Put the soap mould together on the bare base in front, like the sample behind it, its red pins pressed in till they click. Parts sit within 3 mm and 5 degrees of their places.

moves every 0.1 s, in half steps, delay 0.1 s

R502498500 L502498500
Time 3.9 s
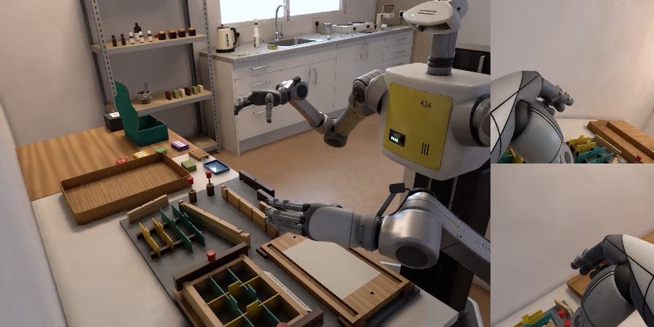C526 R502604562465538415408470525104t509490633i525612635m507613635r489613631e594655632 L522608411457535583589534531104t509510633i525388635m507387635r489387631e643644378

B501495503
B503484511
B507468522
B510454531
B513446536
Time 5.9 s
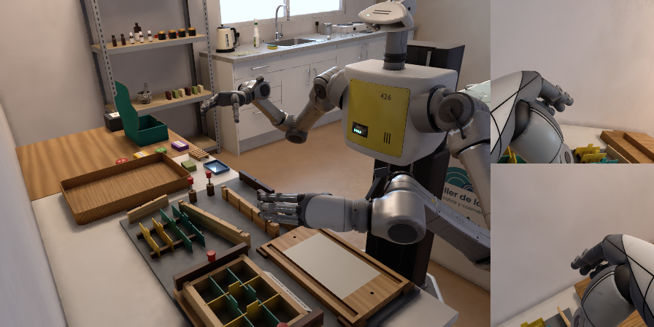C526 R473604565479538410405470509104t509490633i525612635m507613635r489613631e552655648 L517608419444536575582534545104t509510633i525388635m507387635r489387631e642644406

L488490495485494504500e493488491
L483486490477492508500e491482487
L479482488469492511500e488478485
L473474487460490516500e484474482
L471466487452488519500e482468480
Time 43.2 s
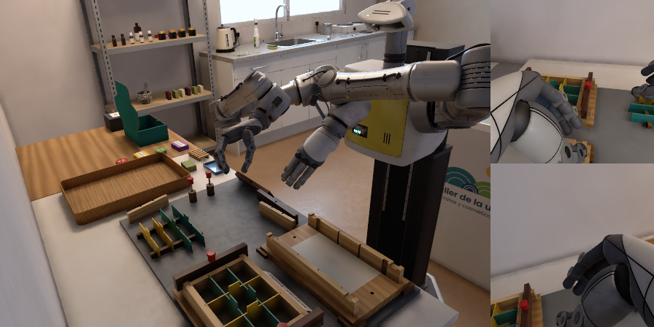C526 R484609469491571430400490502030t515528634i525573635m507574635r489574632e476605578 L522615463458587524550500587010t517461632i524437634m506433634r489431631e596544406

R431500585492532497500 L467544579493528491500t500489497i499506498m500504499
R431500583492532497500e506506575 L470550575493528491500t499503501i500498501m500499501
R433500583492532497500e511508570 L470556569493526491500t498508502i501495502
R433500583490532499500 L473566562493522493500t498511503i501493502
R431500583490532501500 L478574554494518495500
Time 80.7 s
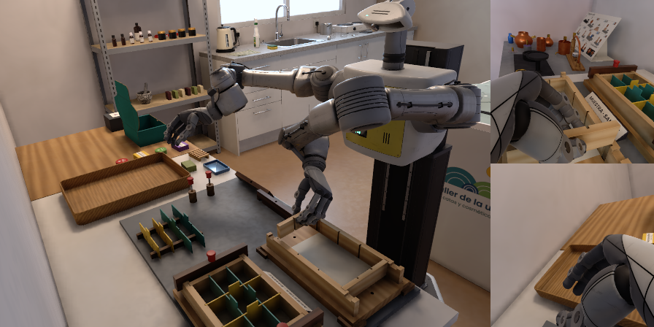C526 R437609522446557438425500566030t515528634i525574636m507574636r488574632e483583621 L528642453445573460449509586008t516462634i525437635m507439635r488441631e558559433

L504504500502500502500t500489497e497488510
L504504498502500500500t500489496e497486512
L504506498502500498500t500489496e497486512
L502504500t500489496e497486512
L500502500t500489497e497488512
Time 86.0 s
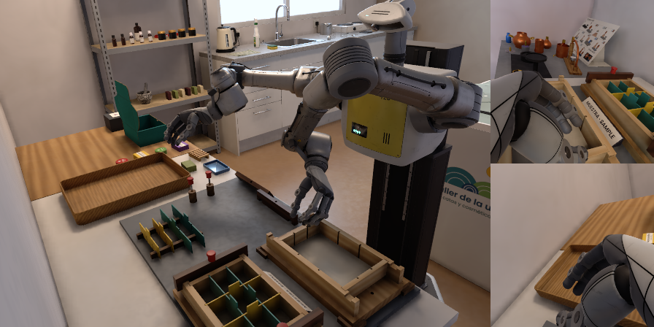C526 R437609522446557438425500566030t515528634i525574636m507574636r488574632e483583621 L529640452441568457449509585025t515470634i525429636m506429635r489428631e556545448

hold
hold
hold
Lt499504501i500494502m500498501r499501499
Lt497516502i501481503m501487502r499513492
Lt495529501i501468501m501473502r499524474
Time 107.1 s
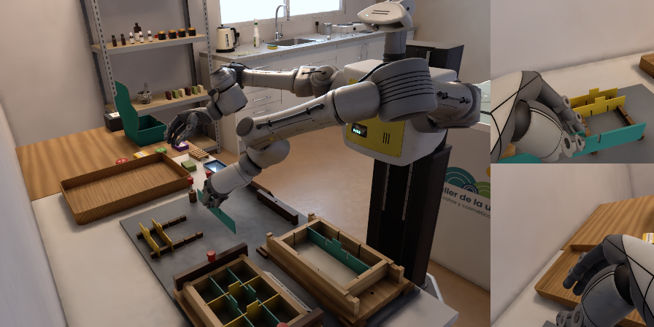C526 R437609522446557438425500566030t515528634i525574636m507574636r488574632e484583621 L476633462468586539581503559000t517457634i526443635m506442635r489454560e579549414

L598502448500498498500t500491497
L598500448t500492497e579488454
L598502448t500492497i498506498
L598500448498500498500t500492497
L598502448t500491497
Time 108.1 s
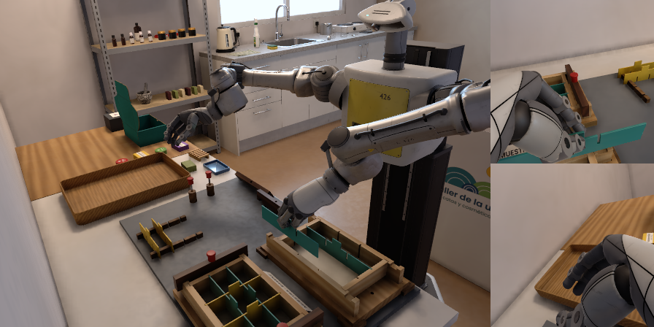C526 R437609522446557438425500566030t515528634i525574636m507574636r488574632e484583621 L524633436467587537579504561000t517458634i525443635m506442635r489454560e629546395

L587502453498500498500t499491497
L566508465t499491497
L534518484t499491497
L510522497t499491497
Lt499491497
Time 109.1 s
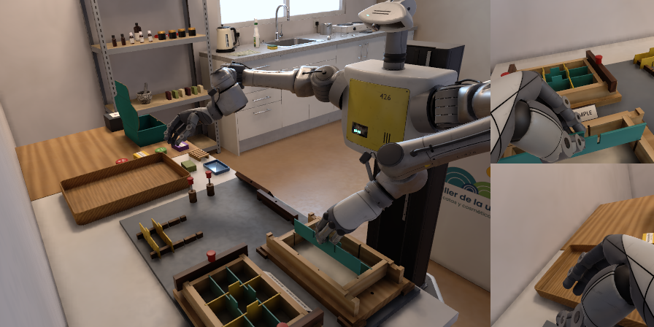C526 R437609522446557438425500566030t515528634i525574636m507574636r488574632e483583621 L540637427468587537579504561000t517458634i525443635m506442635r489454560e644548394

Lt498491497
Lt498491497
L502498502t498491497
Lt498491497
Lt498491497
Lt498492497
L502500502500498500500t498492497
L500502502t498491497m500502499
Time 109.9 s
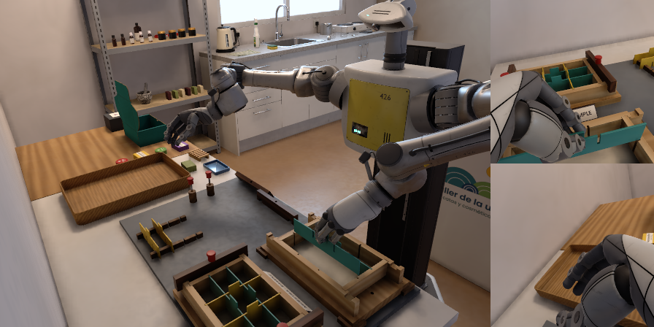C526 R437609522446557438425500566030t515528634i525574636m507574636r488574632e483583621 L540637427468587537579504561000t517458634i525443635m506442635r489454560e644549394

L500502502500498502500t498491497i499505498
L502502500t498491497
L504504500500498500500t498491497
L502504500t498491497
L500504502498500500500t497491497
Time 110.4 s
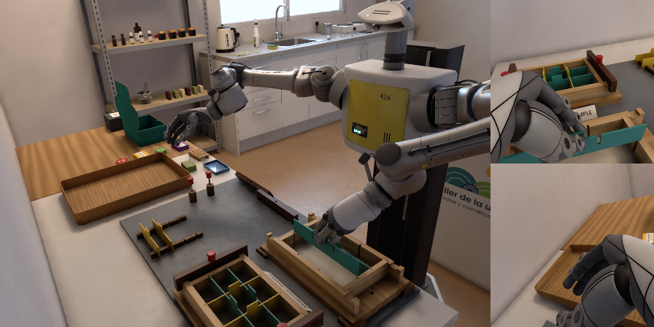C526 R437609522446557438425500566030t515528634i525574636m507574636r488574632e483583621 L540638428467587536578504562000t517458634i525443635m507442635r489454560e643550393

L500504502t497491497e486496500
L500504504t497491497e486496500
L500502504502500500500t497491497e492502499
L502504502t497491497e496508498
L504504498504500502500t497491497e502508496
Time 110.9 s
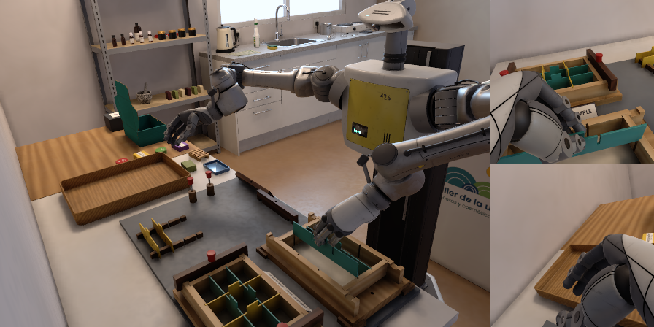C526 R437609522446557438425500566030t515528634i525574636m507574636r488574632e483583621 L539639428467587536578504562000t517458634i525443635m507442635r489454560e642550393

L504506498504500504500t497491497
L504508498504500504500t497491497
Lt497492497
Lt497492497
Lt497491497
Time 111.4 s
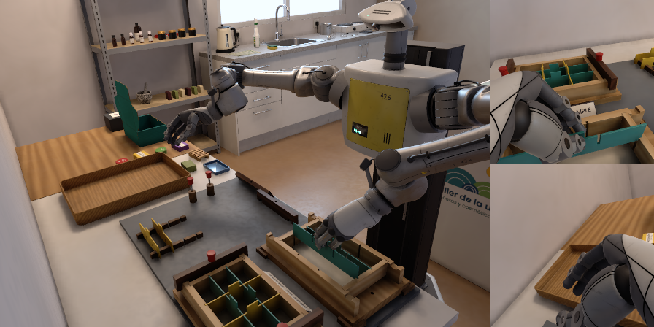C526 R437609521446557438425500566030t515528634i525574636m507574636r488574632e483583621 L540641428465585538578504562000t517458634i525443635m507442635r489454560e643552392

Lt497491497
L502502500t497491497
L502510500t497492497
L502520500502498498500t496492497
L500528500t496492497
L500532500t496491497
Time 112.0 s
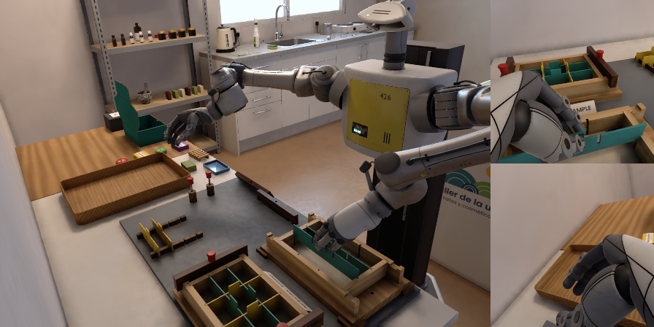C526 R437609522446557438425500566030t515528634i525574636m507574636r488574632e483583621 L540644427465585539578503563000t517458634i525443635m507442635r489454560e642555392

L502526502t496491497
L504518502t496491497
L502508502t496491497
Lt496491497
L502500500t496492497
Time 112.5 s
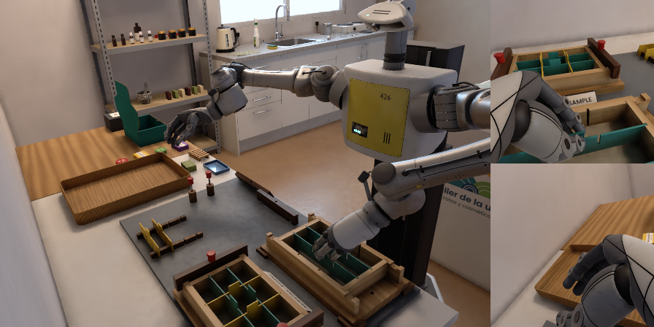C526 R437609522446557438425500566030t515528634i525574636m507574636r488574632e483583621 L540649428465585539578503563000t517458634i525443635m507442635r489454560e640558391

Lt496492497
Lt496492497
Lt496492498m500502500
Rt500499500i500502500 Lt496492498
Rt498491501i500511502m500506500r500495497 Lt496491497
Rt496478502i501525502m500519502r500479484 Lt496491497m500502499
Rt495468500i501529500m500530501r500469461 Lt496492497
Rt496472497i500525497m500530499r500478451 Lt496492497
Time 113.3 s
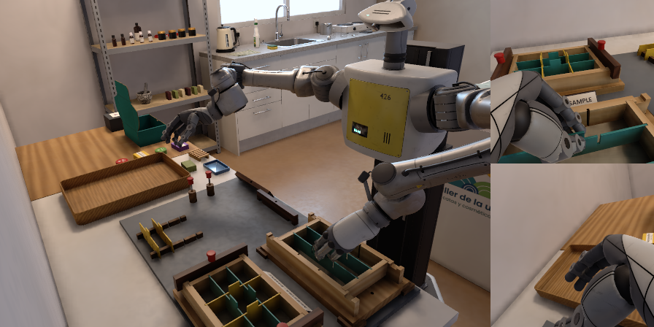C526 R437609522446557438425500566084t510501636i526603637m507599638r488545601e483583621 L540649427465585539578503563000t517458634i525443635m507442635r489454560e640558391

Ri500514497m500520498r501493461 Lt496492497
Rr501501480 Lt496492497
Lt496492497
Lt496492497
R500498496502496500500t501506501i500495501m500496500 Lt498496499i500502499m500501500
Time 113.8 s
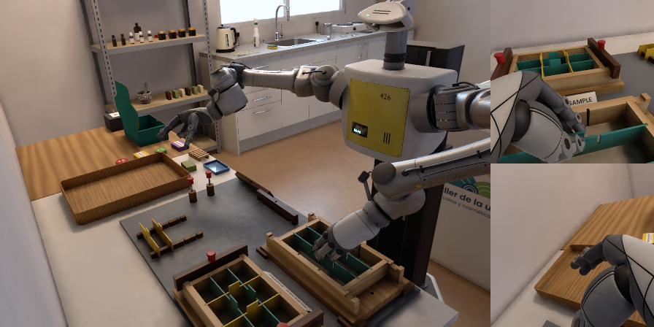C526 R437609522446557438425500566104t509490633i526612635m507613636r489544572e483583621 L540649427465585539578503563000t517458634i525443635m507442635r489454560e640558391

R498498486504490496500t501510501i500491501m500493500 Lt500500501i500500501m500500501
R493498475507484495500t502511500i500489500m500490499 Lt500501500i500499500m500499500
R490496465509478495500t502511500i500490500m500490500
R490496461509472493500t502510500i500490500m500490500 Lt500501499i500499499m500499499
R490498461511472493500t502510500i500490500m500490500 Li500498500m500498500
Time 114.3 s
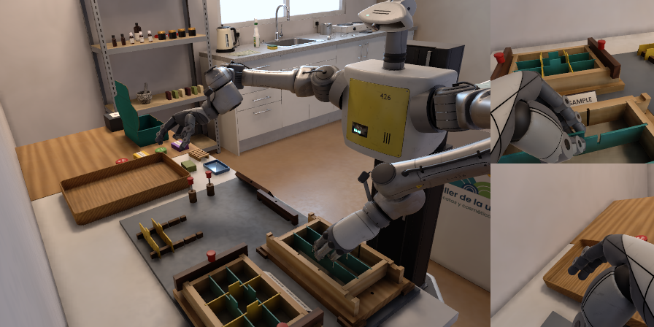C526 R435609514458563435416500554075t511506634i526596636m507599635r489544572e483582619 L540649427465585539578503563002t517460634i526442635m507441635r489454560e640558391

R488500461511472495500t502510500i500490500m500489500 Lt499505500i500495500m500495500r500500501
R488500459511472495500t502511500i500490500m500489500 Lt499505500i500493500m500494500r500502505
R488502459511472495500t502510500i500490500m500489500 Lr500503507
R488504459511472495500t501509501i500489500m500489500 Lr500503507
R488504459510472497500t501509501i500489500m500489500 Lr500501506
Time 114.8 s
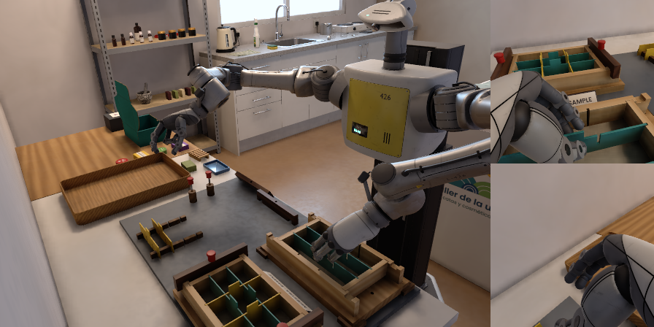C526 R433611503478572434405500531042t514522634i526579636m507581635r489544572e481582615 L540649427465585539578503563014t516465634i526434635m507434635r489457567e640558391

R488504459510472497500t501509500i500489500m500489500 Lt500500501r500500504
R488508459512472499500t502510500i500494500m500490500 L502484502
R488508459512472499500t501505500i500494500m500495500 L502456500
R490510459512474499500t501504500m500495500 L502424500500498500500t499504500i500496500m500496500r500500501e516442518
R490510459512474499500t500502499i500497499m500498499 L502400498t499507499i500492500m500492500e525428527
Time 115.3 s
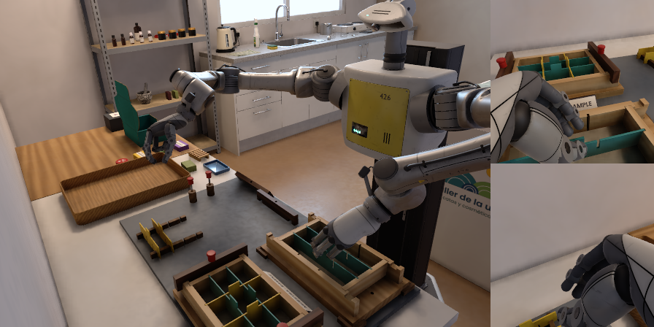C526 R430614491497580440400500505017t516534635i526567636m507567636r489544572e478584606 L540639427465585539577503564019t516467635i526432635m507432635r489457571e643552392

R491512457512474501500t501507498i499496499m500496499r500500498 L503390494502496500500e535430530
R489514457512472501500t500501500i500499500m500499500r500500499 L503386486504492502500t499504500e547442529
R489518457512472501500t500503500i500498500m500498500 L507388477504486502500
R489520457510474503500t500506499i500497499m500497499r500500497 L509390471504482502500
R491522457510474503500t500499500i500501500m500501500r500500501 L510394465506480505500
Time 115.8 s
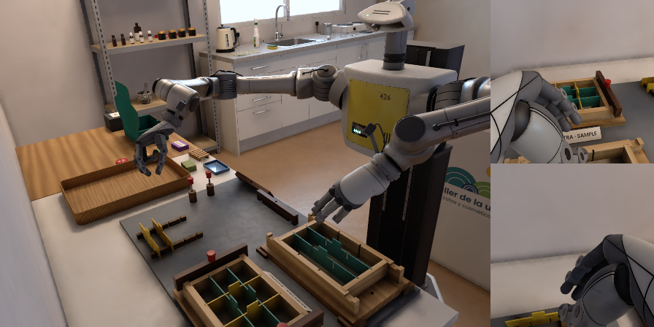C526 R427618481509585449401500483009t517539634i525563635m507564635r489544570e475587594 L541613423460584537571502571030t515472634i526426635m507426635r489457571e656540399

R493526457512472503500m500502501 L511396457505476507500
R493528457512472503500m500502501 L513402449505472507500
R491532455512474505500 L514406445507466507500e537494514
R491538455511474507500 L516414441507464509500e531494513
R491546457511474507500 L517422439505464509500e521494510
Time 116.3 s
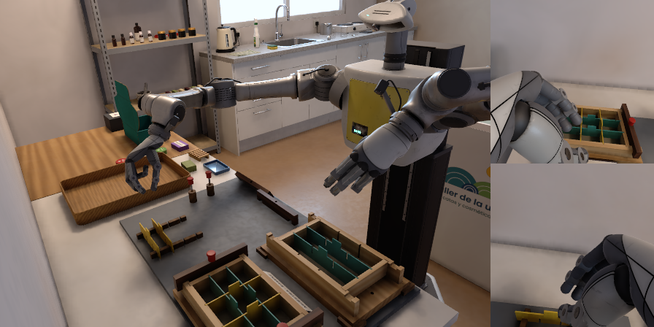C526 R425626470517591462409500459014t516536634i525565635m507566635r489544571e474591580 L543588409446579529550501587030t515472634i526426635m507426635r489457571e669539403

R492556459509474507500 L515432437505462509500
R492566463508476505500 L515440439503462510500
R493572473506482505500 L515448439503462510500
R498564484504490504500 L515454439501462510500
R501544494 L515460439501460510500
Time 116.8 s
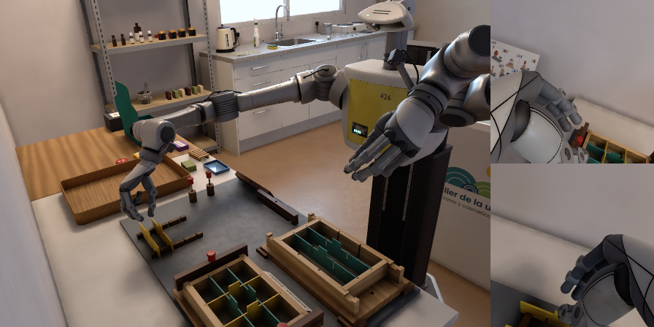C526 R423643462520594472418500443014t516536634i525565635m507566635r489544571e476599567 L547574392433573512519500598030t515472634i526426635m507426635r489457571e672539405

R502520500 L512464441501460512500
L512470441501460512500
L512476441499462510500e478480502
L513480439497462510500e474478503
L510484441497460510500
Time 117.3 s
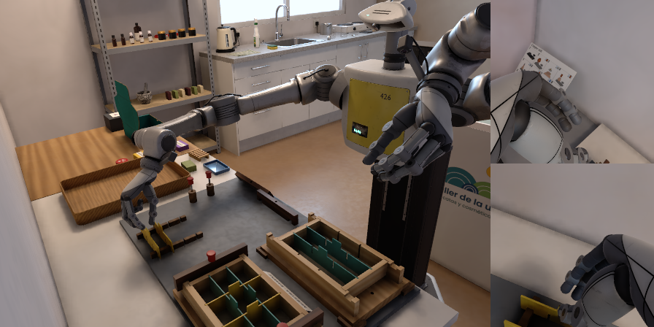C526 R423646461519594472418500443014t516536634i525565635m507566635r489544571e476601567 L550566375426566489485500599030t515472634i526426635m507426635r489457571e670536406

L510488441497460510500
L510490443495462510500
L510494443495462510500
L510498447495464510500
L506500460495472508500
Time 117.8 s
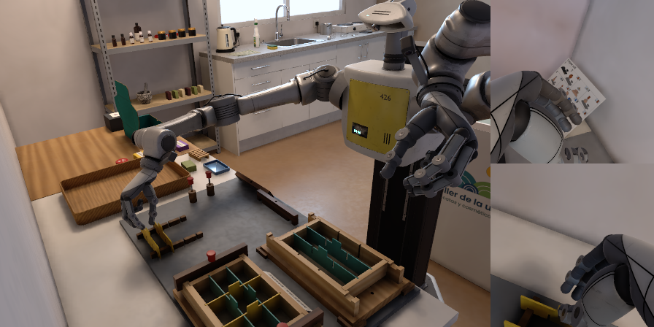C526 R423646461519594472418499443014t516536634i525565635m507566635r489544571e476601567 L553564359428559463454499589030t515472634i526426635m507426635r489457571e663533405

L504500482
hold
L502496502
hold
hold
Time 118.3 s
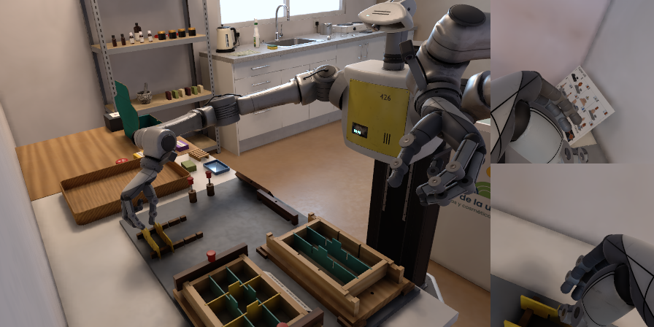C526 R423646461519594472418499443014t516536634i525565635m507566635r489544571e476601567 L553564356430557458448500586030t515472634i526426635m507426635r489457571e661532405

R500518502500498500500
R500536504
R502538504
R502526504
R502514502 L502498504
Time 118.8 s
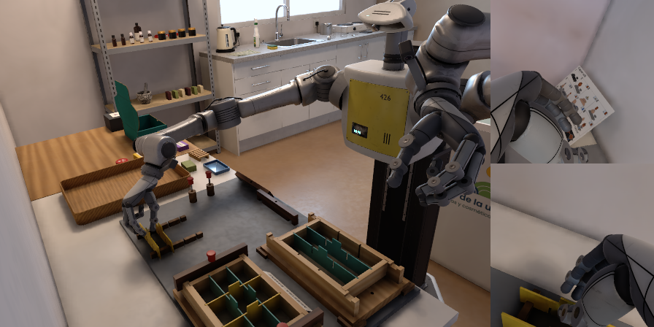C526 R423653462519594472418500443014t516536634i525565635m507566635r489544571e477605566 L553564356430557458448500586030t515472634i526426635m507426635r489457571e661532405

hold
R502498502
Ri500499500m500498500
Rt501503501i500495500m500495500
Rm500495500
Rt501504500i500495500m500495500
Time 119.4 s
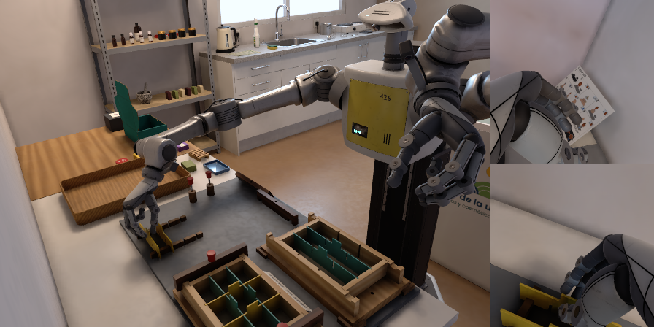C526 R423654462519594472418500443006t516538635i525561635m507561636r489544571e477605566 L553564356430557458448500586030t515472634i526426635m507426635r489457571e661532405

Rt501506500i500495500m500495500
Ri500495500m500495500
R502496502t501505500i500496500m500496500
R502488502t500504498i499498499m500498498r500500499
R502480502t501509496i499497498m500497497r500500497
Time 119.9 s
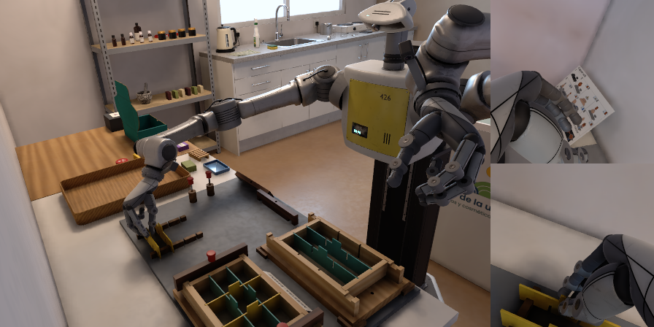C526 R423652462519594472418500443000t517541635i526557636m507557636r489544571e477605566 L553564356430557458448500586030t515472634i526426635m507426635r489457571e661532405

R502468502t501511496i499496498m500496497
R502464502t501510497r500500497
R502472502t501509497i499495498m499495498r500500497
Rt501509497r500500497
Rt501509497r500500497
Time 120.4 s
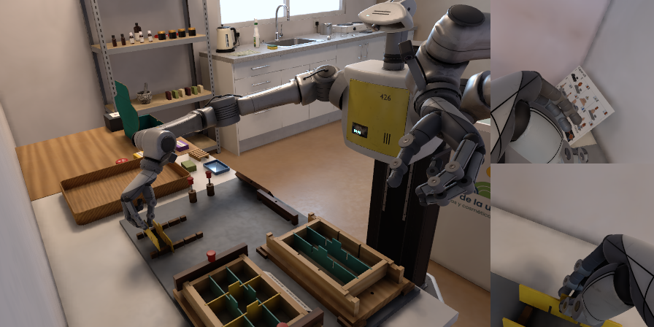C526 R423647462519594472418499443000t517542634i526557635m507557635r489544566e476601567 L553564356430557458448500586030t515472634i526426635m507426635r489457571e661532405

hold
R502494502t501510497r500501497
R504474502
R510452501500502500500t501509497r500501497
R533432495500512500500t501509497r500501498
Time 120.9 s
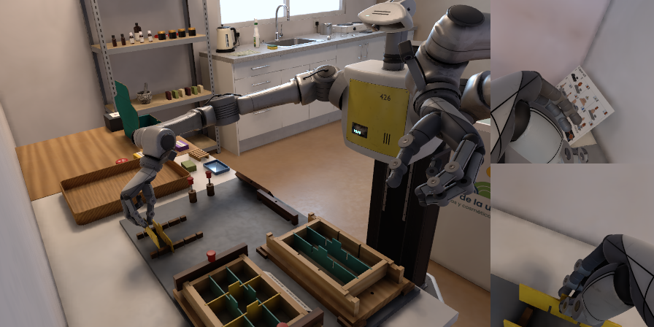C526 R424642462519594472418500443000t517542634i526558635m507557635r489545562e476599568 L553564356430557458448500586030t515472634i526426635m507426635r489457571e661532405

R559426490500522500500t501509497
R584432487500530502500t501510497r500502499
R596450484502534502500t501510497
R600470483502538500500t500509497e500466482
R603484481502538500500t500509497e504478464 Le492500497
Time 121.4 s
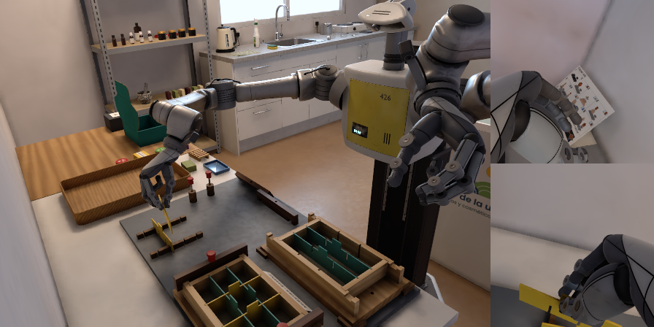C526 R443628458510594468406498466000t517542634i526558635m507557635r489547560e474586570 L553564356430557458448500586030t515472634i526426635m507426635r489457571e661532405

R603494481502538500500t500509497
R605496479502538500500t500510497
R603498481502538500500t500510497
R605498481502538500500t500509497
R605500481502538500500t500509497
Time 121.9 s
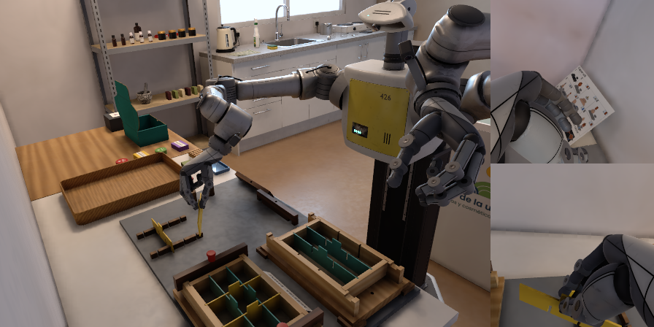C526 R471628452497594466400498503000t517542634i526558635m507557635r489547560e477582556 L553564356430557458448500586030t515472634i526426635m507426635r489457571e661532405

R605500481504538500500t500509497
R605500479504538500500t500510497e542474392
R605500479502540500500t500510497e550450391 Le492492503
R605500479502540500500t500510497e562436390
R605498481504538498500t500509497i498494498e572440391
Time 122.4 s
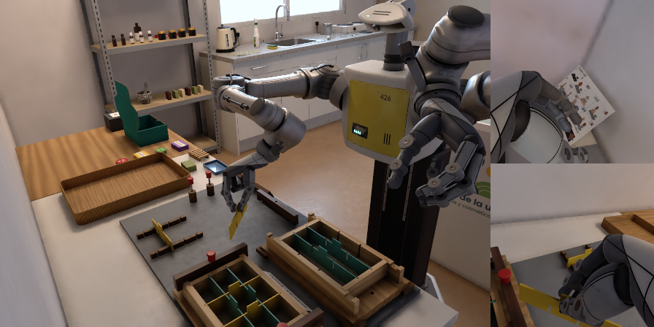C526 R496628447485594470407497536000t517543634i526558635m507557635r489547560e487573531 L553564356430557458448500586030t515472634i526426635m507426635r489457571e661531405

R605498481504538498500t500509496e582442396
R603500481504538498500t500509496e589448403
R603498481502538498500t500510497m500496498e596452408
R603498481502538498500t500510497i499495498e604458413
R603498481502540500500t500510497e611462419
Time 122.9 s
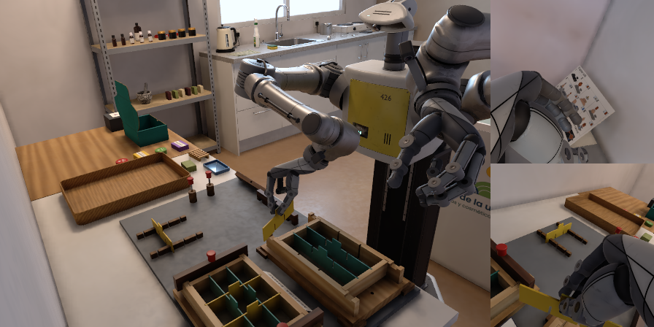C526 R522628442476595478424496565000t517542634i525557635m507557635r489547560e510559507 L553564356430557458448500586030t515472634i526426635m507426635r489457571e661531405

R601502481502538500500t500510496e606486427
R592516482500534498500t500510496e587520439
R576532486500528498500t500510497e564552450
R545540493500518498500t500510497e536558468
R516536500t500510497e514542483
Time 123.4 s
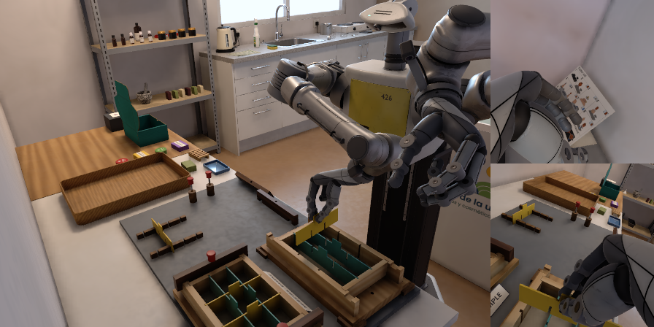C526 R540633438472595486442495581000t517542634i525557635m507557635r489547560e529564493 L553564356430557458448500586030t515472634i526426635m507426635r489457571e660531405

R502522504t500510497e503520494
Rt500510497
Rt500510497
Rt500510496
Rt500510496
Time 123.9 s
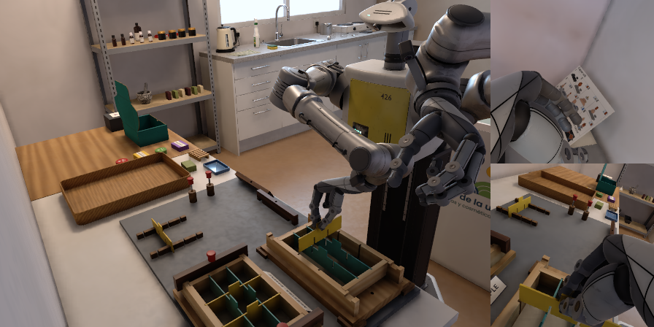C526 R540636438472595485442495582000t517542634i525557635m507557635r489547560e529566493 L553564356430557458448500586030t515472634i526426635m507426635r489457571e660531405

Rt499510497
Rt499510497
R500498504t499510497
Rt499510497
R500498504t499510497
Rt499510496
Rt499510496
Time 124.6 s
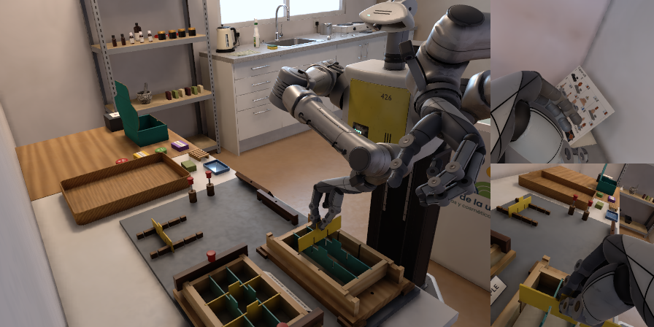C526 R540636438472595485442496582000t517542634i525557635m507557635r489547560e529566493 L553564356430557458448500586030t515472634i526426635m507426635r489457571e660531405

R500500504t499510496
R500502504502500502500t499510497
R502504504502498502500t499510497
R502502502502498502500t499510497
R500502502t499510497
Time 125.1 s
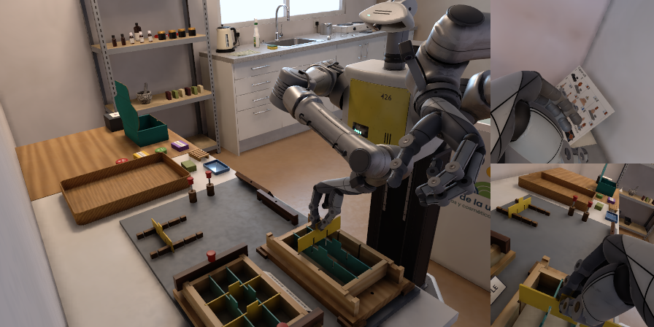C526 R540637438471595486442494581000t517542634i525557635m507557635r489547560e529567493 L553564356430557458448500586030t515472634i526426635m507426635r489457571e660531405

R500504502t499510497
R500504504500500498500t499510497
R500504504502500498500t499510497
R498502502t499510496
R498502500t499510496
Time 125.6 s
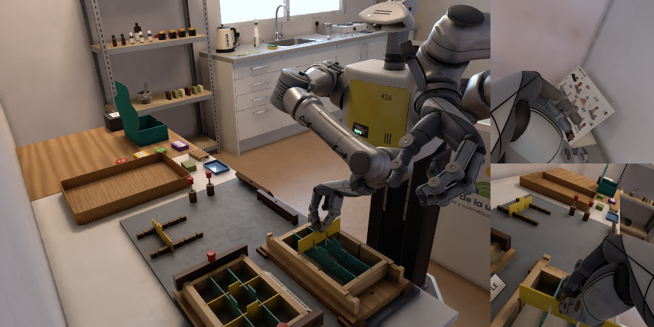C526 R539639438472595487441493581000t517542634i525557635m507557635r489547560e530568493 L553564356430557458448500586030t515472634i526426635m507426635r489457571e660531405

R500502502498500502500t499509496
R502504504496500504500t499509497
R503504506495500506500t499510497
R503506506495500506500t499510497e502514496
R504506504t499510497e500516498
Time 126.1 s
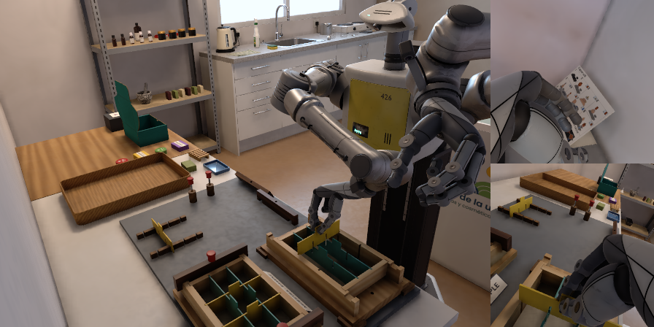C526 R539640438469594485442493581000t517542634i525557635m507557635r489547560e530568492 L553564356430557458448500586030t515472634i526426635m507426635r489457571e660531405

R504504504498500502500t499510497e500514498
Rt498510497
Rt498510497
R500498502t498510497
R500500502t498510497
R500506502502500500500t498510497
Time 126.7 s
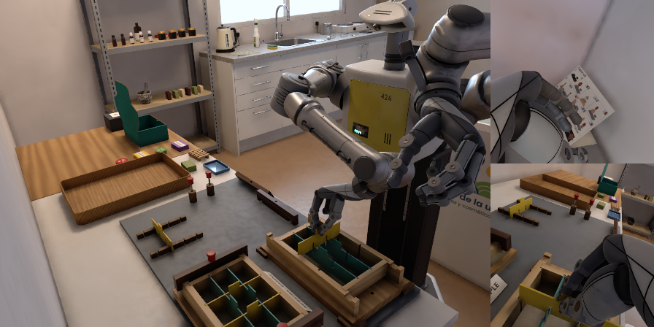C526 R540641438468593484442494581000t517542634i525557635m507557635r489547560e529570492 L553564356430557458448500586030t515472634i526426635m507426635r489457571e660531405

R500510502t498510497
R500510502t498510497
R500508502t498510497
R500508502t498510496
R500508504t498510496
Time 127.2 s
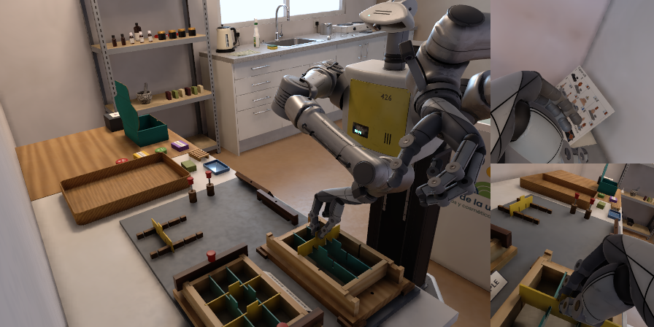C526 R539643438468594485442493581000t517542634i525557635m507557635r489547560e530572492 L553564356430557458448500586030t515472634i526426635m507426635r489457571e660531405

R500508504t498509496
R500506504t498509497m500497499
Rt498510497
R502500502t498510497
Rt498510497
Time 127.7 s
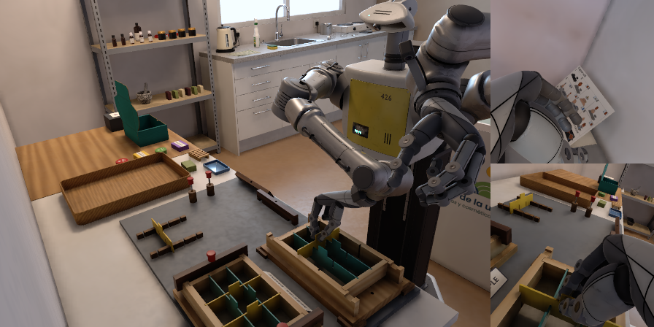C526 R539645438468594485442493581000t517542634i525557635m507557635r489547560e530573492 L553564356430557458448500586030t515472634i526426635m507426635r489457571e660531405

Rt498510497
Rt498509496m499496498
Rt498509496
R500506504t498509496
R500514502t498510497e511502495
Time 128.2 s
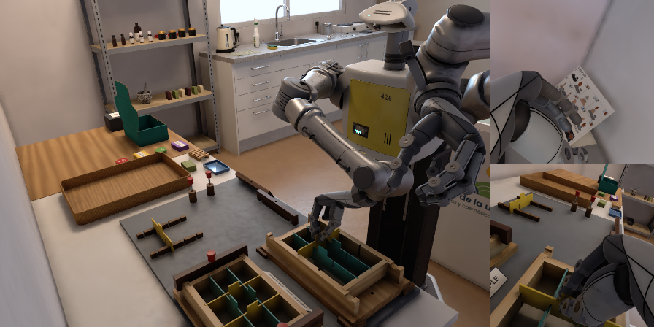C526 R539646438468594485442493581000t517542634i525557635m507557635r489547560e530573492 L553564356430557458448500586030t515472634i526426635m507426635r489457571e660531405

R502516502t498510498m500497499
R502510502t498510498
R502506504t498510497
Rt498509496m500496498
Rt497509496
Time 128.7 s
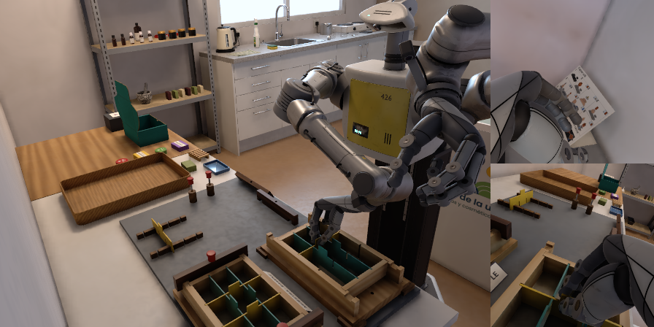C526 R539649438468593485442493581000t517543634i525558635m507557636r489547560e531574491 L553564356430557458448500586030t515472634i526426635m507426635r489457571e660531405

Rt497509496
R500498502t497509497
Rt497509497
Rt499505498i500498499m500498499
Rt500501500i500501500m500500501
Rt500499500m500501500
Ri500501500
